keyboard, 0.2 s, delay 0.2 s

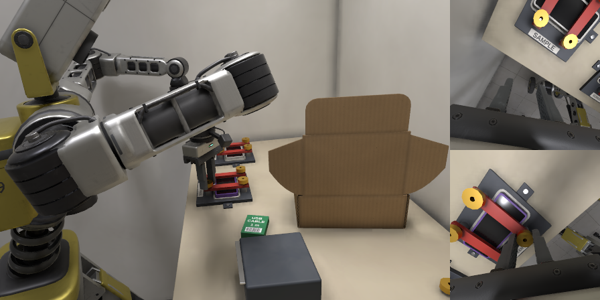R -79 374 767, 0 100 0, -54 0 -84, 26. L -160 311 1050, 0 100 0, 38 0 -93, 42. Base. Camera 423, -3 35 94, 100 9 0

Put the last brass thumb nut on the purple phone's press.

R> z17
